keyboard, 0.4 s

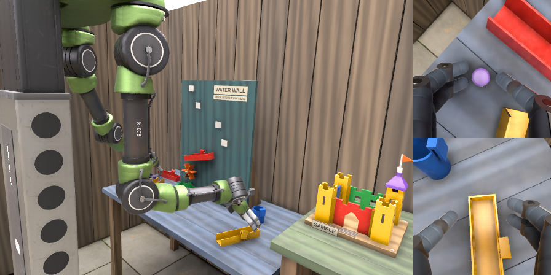R 195 526 982, 51 82 26, 45 0 -89, 63, tips 0 -41 146, 12 39 146, -12 40 147. L -315 563 1616, 5 91 42, 99 0 -12, 35, tips 0 27 145, 12 -26 147, -12 -26 147. Base. Camera 588, 1 18 98, 100 -4 0

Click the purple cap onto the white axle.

L> f1 w1 x2 thumb 0 -2 1 index 0 2 0 middle 0 2 1
